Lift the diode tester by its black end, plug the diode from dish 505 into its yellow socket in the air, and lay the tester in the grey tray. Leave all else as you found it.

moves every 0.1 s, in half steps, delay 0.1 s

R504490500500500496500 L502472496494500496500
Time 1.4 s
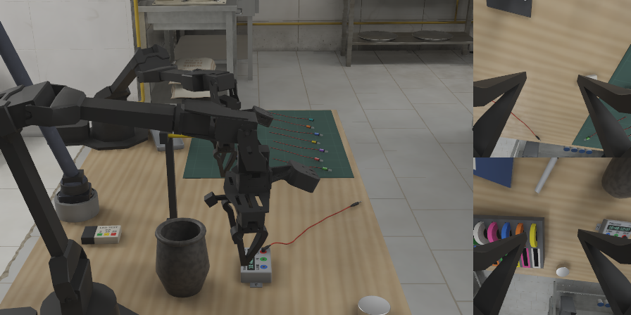C524 R502634464498600500488500599066 L492654583499600502488498599066

R497488512502500496500 L510470505494504496500
R486486529504498498500 L522470520494512496495
R465480557510496501500 L543468544496524496500
R445474588514492503500 L566458572494534496492
R425472604518488505500 L583448593493540493500
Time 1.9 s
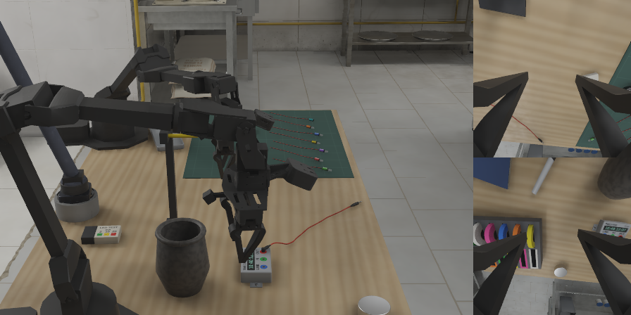C524 R500633468497600503487497599066 L494656585498600503498497600057

R411478609517484507500 L586446605493542493496
R399484604517482511500 L579448611495544492500
R390492600515482513500 L567450610495546492497
R380500591513480517500 L557454611494546494500
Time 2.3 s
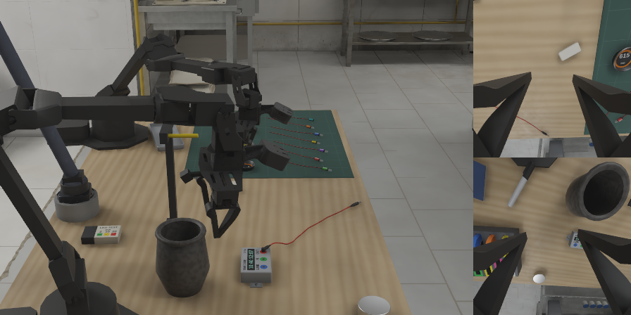C524 R486631485491599511480487597066 L506655601498600503524498597050

R373508584509478519500 L551458612494546494496
R366516572506476521500 L545462616496546494500
R363522561502474522500 L539464619496546494497
R364528549498474522500 L531466619496546494500
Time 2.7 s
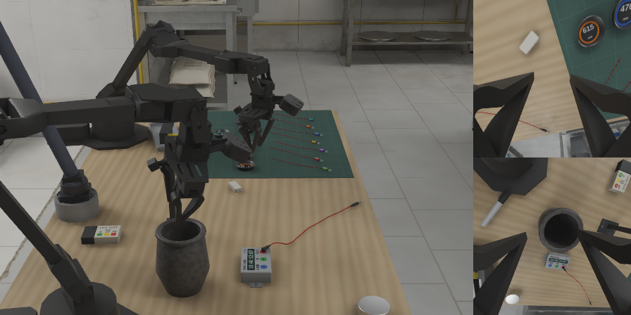C524 R467633498478597513471481594066 L513654619498600503550498587043

R366534541496474522500 L523466618496546494497
R367538533492476521500 L517468618496546494500
R368542524488478523500 L511470619499546492500
R368548520482482523500 L502472621498546494500
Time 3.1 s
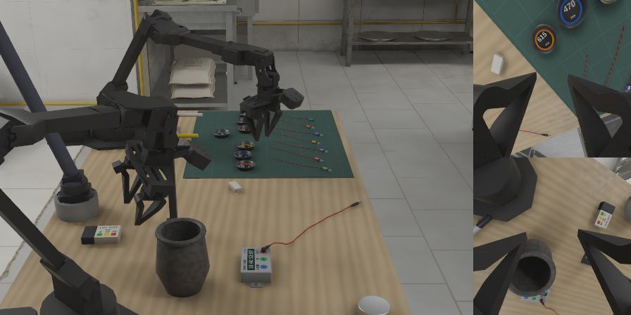C524 R446639505465593506461480590066 L516655637498600503572499569040

R370556522478486520500 L494472620498548494500
R379560532476496518500 L487474617498548494500
R392562546475506516500 L485478617498546494500
R415558559477514512500 L479482615498546494500
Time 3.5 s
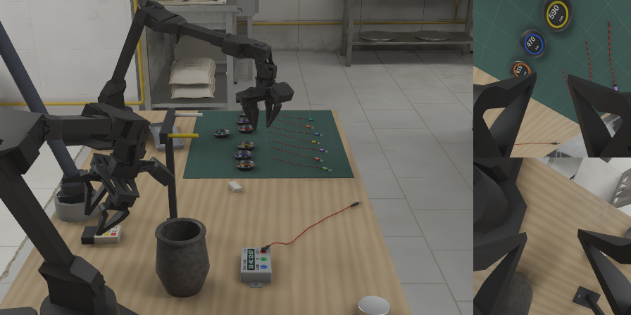C524 R426648509455589492457486589066 L515655655498600504589500546040

R438552569481522509500 L473486614500546496500
R459542583488526505500 L465488612500546496500
R474534594492528503500 L457492607500546496500
R484532601494530504500 L458492595500542496500
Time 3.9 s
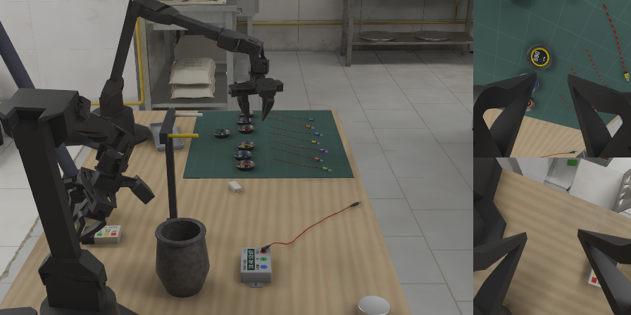C524 R417657519450585487468496595066 L510657673498600505598501520040

R494530602496530504500 L464490577500534494500
R502530602498530502500 L476486552500522494500
R510528603500532502500 L488482529
R514524595500530502500
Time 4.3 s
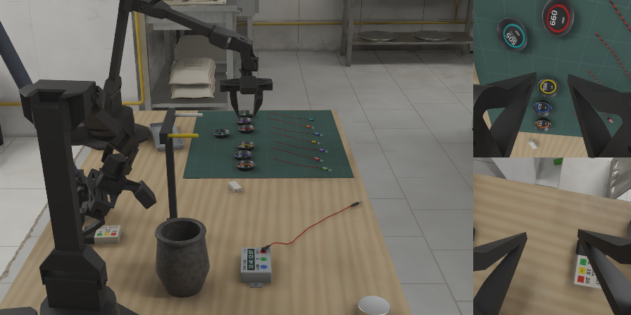C524 R416663533447584491484500599066 L504659684498600505600502502040

R516518582502526502500 L502478506498502494500
R515510559502518500500
R511502539
hold
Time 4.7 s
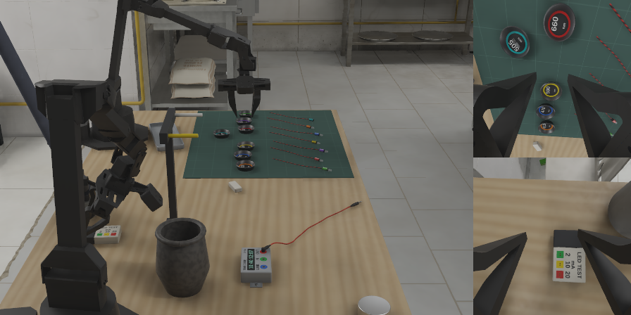C524 R418668543446584496496502600066 L504659685498600505600502500040

hold
hold
hold
L500480504498494494500
L493484507500486494495
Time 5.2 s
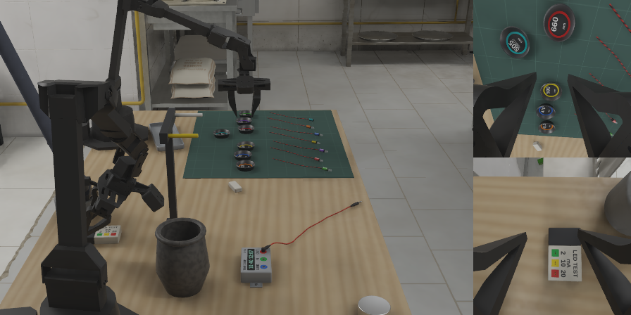C524 R418668543446584496496502600066 L504659685498600505600502501040

L483490513500472494500
R505490516504504500500 L472494518501462492496
R504494524504508500500 L466496521501458492500
R505500533504510502500 L462498523500456494497
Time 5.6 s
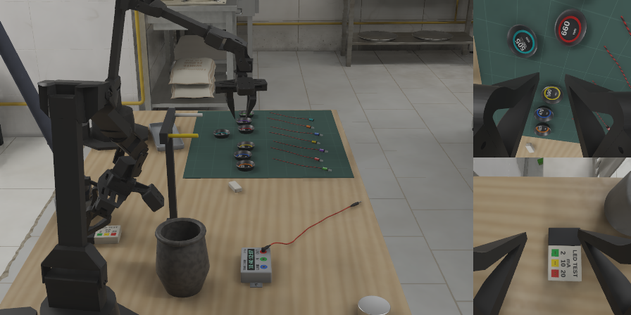C524 R418668544446584497497502600066 L499661687497600506598502518033

R507512539504512502500 L462500521500454494500
R507522541504512502500 L460502521502454494497
R506530531504510500500 L460502521502454494500
R503532518502508500500 L462502521502456494500
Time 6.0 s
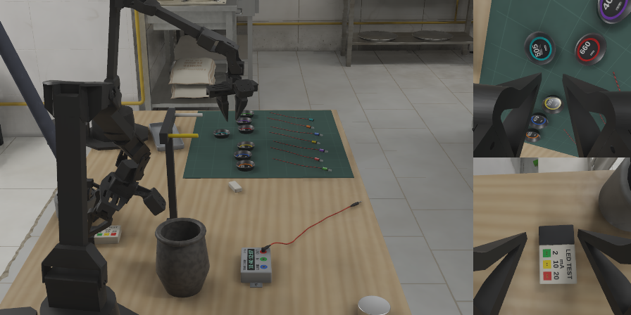C524 R418673547445583499502503600066 L493664689496600506591501542027

R503526510 L468500520500462494500
R502518506 L478498518500470494500
R502510502 L489494513
hold
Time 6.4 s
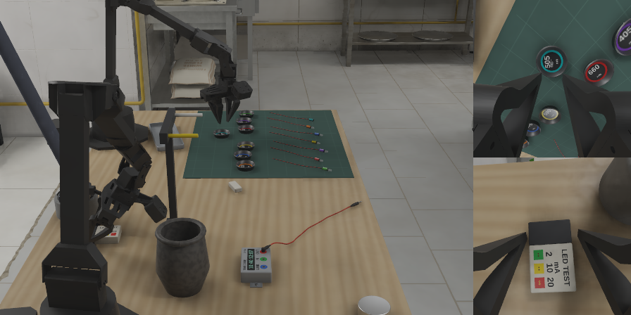C524 R418677548445584500504502600066 L488666692495600506582501557027

L502486504
hold
hold
R498494500506498500488 L502494500500498496497
R496490500510496499460 L500504498500500498493
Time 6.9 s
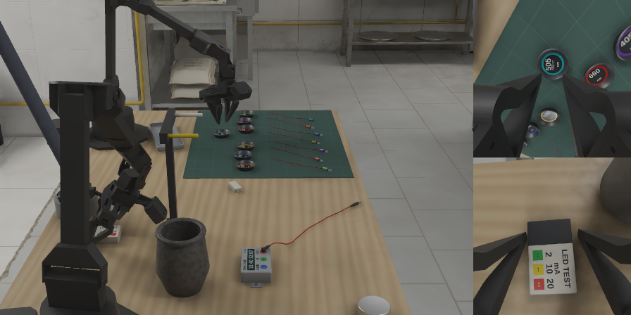C524 R418677549445584501504502600064 L487666692495600506581501558024

R494490498508496499460 L500514498502502500500
R494488496506496498460 L500522498504504502496
R494488498504496498490 L500528496504506502500
R494488500506496498490 L500530494504506502500
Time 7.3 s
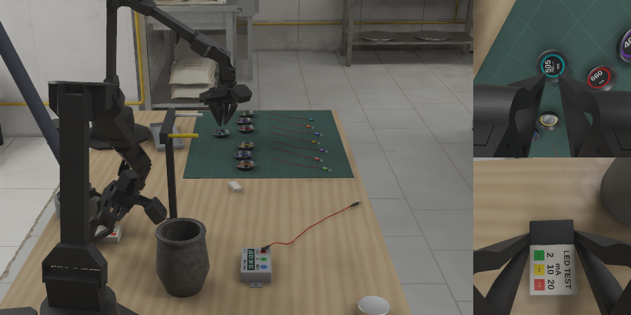C524 R418677548445584502504500600050 L487669692494600507582501557016

R496488502506496498490 L500526494
L502518496502504500500
R496488502504498500500 L502510498
L502504498500502498497
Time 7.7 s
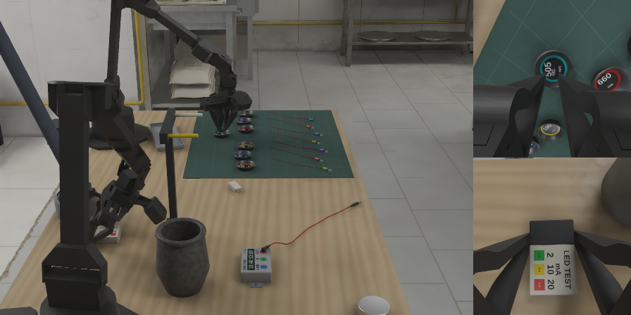C524 R418677548446584502503499600049 L487673692493599509583501556016

L500500498500502498497
hold
hold
hold
hold
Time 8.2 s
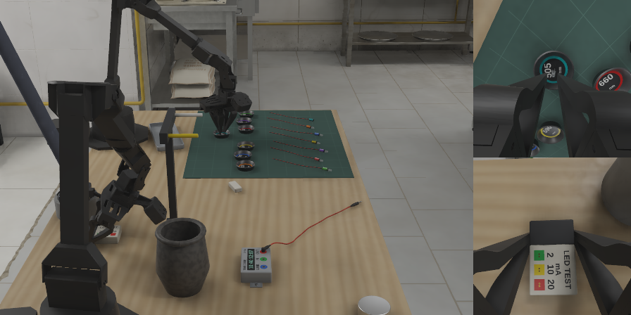C524 R418677548446584502503499600049 L487674692493599509583501556013

R494478496 L510496495500504498500
R495464488 L517498493500506496500
R492442469506494498500 L519498493
R494424449510488497500
R496412421514478495500
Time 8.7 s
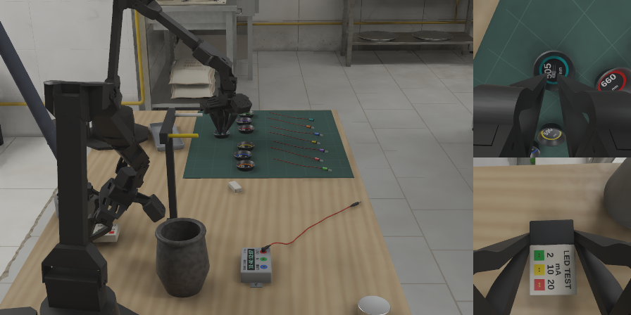C524 R418672544446584501501499600049 L487675692493599509584501555013

R502410398519470493500
R514416381521462494500
R530422374521460494500
R548424377518458495500
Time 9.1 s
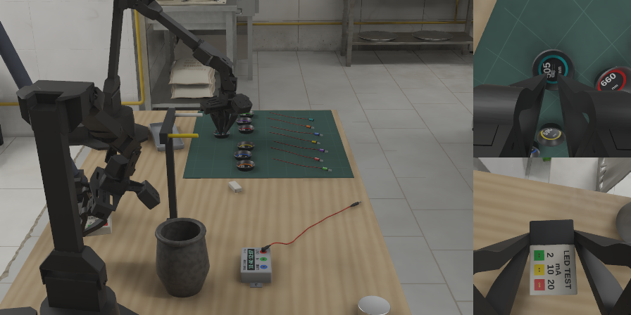C524 R419659527449586499481490598049 L488675692493599509584501555013

R561422387516456499500
R578420400514454501500
R591416413512454505500
R604414434509458507500
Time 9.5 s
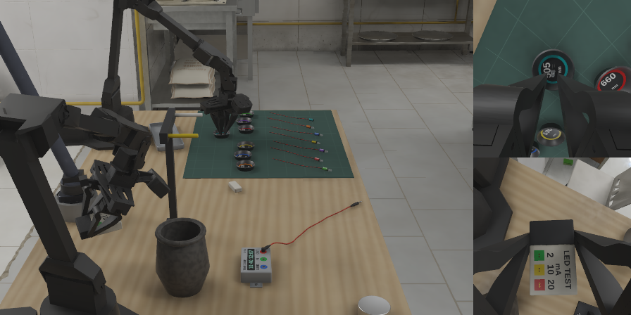C524 R429648509449585491456483588049 L488675692493599509584501555013

R616410457509462509500
R627416472509466509500
R636426483507470509500
R643438491506472506500
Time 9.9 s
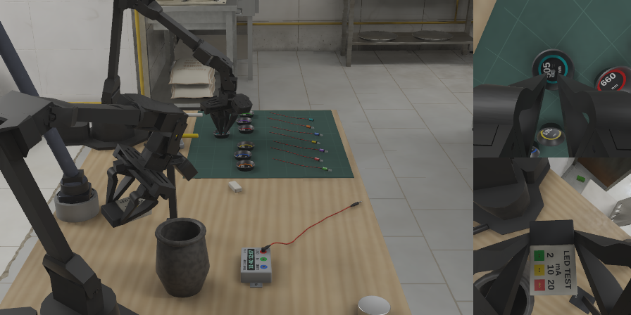C524 R445637503447583485442477578049 L488675692493599509584501555013

R649450496506474504500
R651464498504474502500
R655478498504476500500
R654494500502476498500
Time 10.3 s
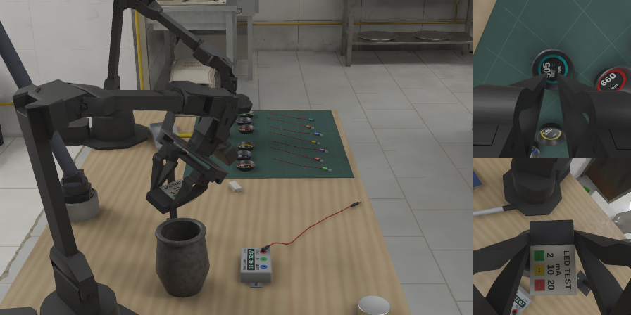C524 R471631502446581478430472566049 L488675692493599509584501555013

R656508503500476496500
R654522506499476492500
R652534508497474490500
R647546514497474488500
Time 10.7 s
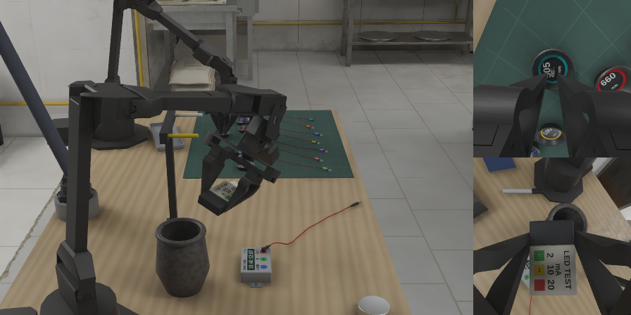C524 R494635502451582470421473556049 L488675692493599509584501555013

R645556518497472486500
R643564523497470484500
R640568529496468480500
R631574537494466477500
